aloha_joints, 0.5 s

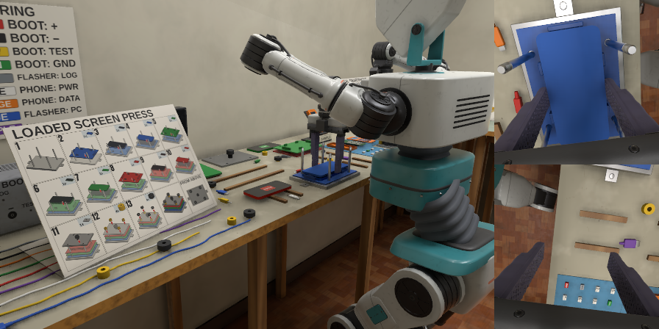R joints 105 44 -74 128 116 -103 -10, 302 -151 141, 0 0 -100, 99 16 0, 89. L joints 121 29 -111 127 -70 70 9, 313 88 39, -1 0 -100, -99 -16 1, 77. Torso joints 280. Base. Camera -481 968 390, 78 -55 -28, -58 -81 -1
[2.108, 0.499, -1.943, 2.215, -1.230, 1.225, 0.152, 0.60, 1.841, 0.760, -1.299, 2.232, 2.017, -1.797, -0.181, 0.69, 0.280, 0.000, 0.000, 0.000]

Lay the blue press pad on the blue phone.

[2.105, 0.496, -1.946, 2.214, -1.237, 1.222, 0.155, 0.69, 1.841, 0.759, -1.299, 2.232, 2.017, -1.797, -0.181, 0.69, 0.280, 0.000, 0.000, 0.000]
